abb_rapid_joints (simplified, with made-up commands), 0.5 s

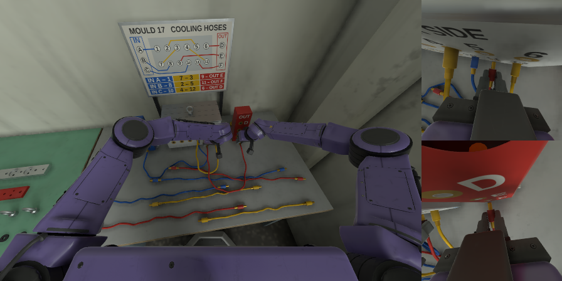R joints 97 37 55 87 75 41 -142, 618 -167 903, 38 21 -90, 14 -98 -17, 15. L joints 95 -3 55 67 56 84 -124, 592 20 913, 37 32 -87, 14 -95 -29, 15. Torso joints 829. Base. Head 0 52. Camera 126 0 1538, 62 0 -79, 0 -100 0
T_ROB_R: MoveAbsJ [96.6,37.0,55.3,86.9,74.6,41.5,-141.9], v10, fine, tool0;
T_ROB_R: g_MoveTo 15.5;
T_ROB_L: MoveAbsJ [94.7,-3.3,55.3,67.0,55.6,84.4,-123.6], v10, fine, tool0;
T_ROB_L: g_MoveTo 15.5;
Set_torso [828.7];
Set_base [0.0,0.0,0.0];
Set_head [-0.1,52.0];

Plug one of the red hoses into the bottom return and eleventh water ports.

T_ROB_R: MoveAbsJ [94.7,34.0,56.9,80.9,78.7,42.1,-147.0], v50, fine, tool0;
T_ROB_R: g_MoveTo 0.1;
T_ROB_L: MoveAbsJ [93.0,-4.5,55.4,60.9,56.9,83.3,-127.6], v50, fine, tool0;
T_ROB_L: g_MoveTo 0.2;
Set_base [-0.1,0.0,0.0];
Set_head [0.1,51.9];
